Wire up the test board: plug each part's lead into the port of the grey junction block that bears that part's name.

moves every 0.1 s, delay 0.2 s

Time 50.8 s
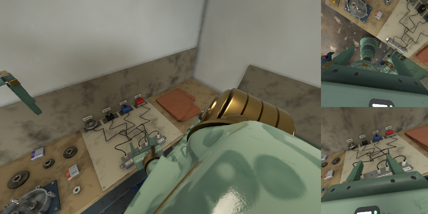C543 R473629324454534582587500549079e548601331 L422555283500600500554500584110e409503212

R500499500
hold
hold
hold
hold
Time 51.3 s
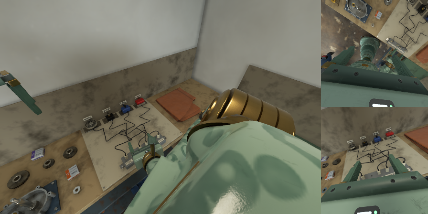C543 R473627324454534582587499549080e548601331 L422555283500600500554500584110e409503212

hold
hold
hold
hold
hold
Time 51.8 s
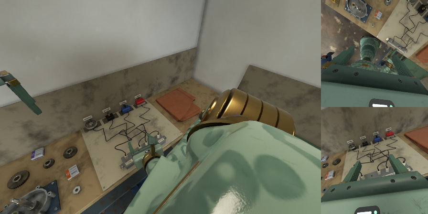C543 R473627324454534582587499549080e548601331 L422555283500600500554500584110e409503212

done
